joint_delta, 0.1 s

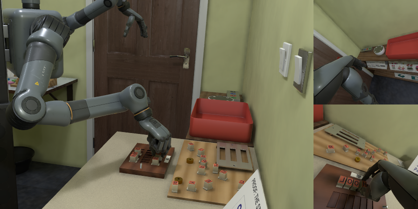R joints -33 37 2 129 3 -79 78, 352 -452 44, 3 10 -99, 46 -88 -7, 5, tips 16 32 123, 25 61 125, 6 45 63, -14 43 56. L joints 66 60 -37 116 62 -98 60, 588 148 414, 0 0 -100, -100 0 0, 96, tips 17 13 122, 29 -106 123, 6 -107 125, -18 -107 121. Torso joints 670. Camera -250 -1318 506, 54 80 -26, 83 -55 5

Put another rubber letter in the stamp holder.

R515506454489423473521495t503514496i499485495m500500500r500500500 L500500500499500500500500
